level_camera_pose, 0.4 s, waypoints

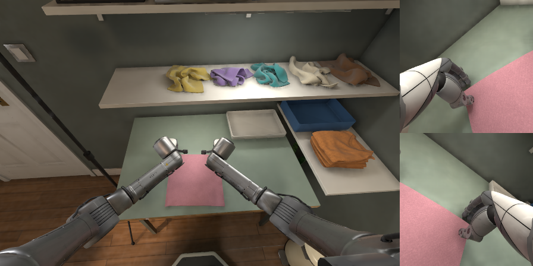R 91 802 519, 0 100 -4, 6 4 100, 31, tips 15 27 134, 25 74 136, 6 74 135, -11 75 131. L -138 802 522, 0 100 -5, 5 -5 -100, 31, tips 15 -27 135, 24 -74 136, 7 -74 135, -12 -75 132. Base. Camera 1623, 0 76 65, 100 0 0
R523700380500600496506504600031t500500500i500500500m500500500r500500500 L466700381500600495505495400031t500500500i500500500m500500500r500500500 B500500500

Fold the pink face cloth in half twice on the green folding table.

R523702380500600496506504600031 L466702381500600496505496400031i500501500
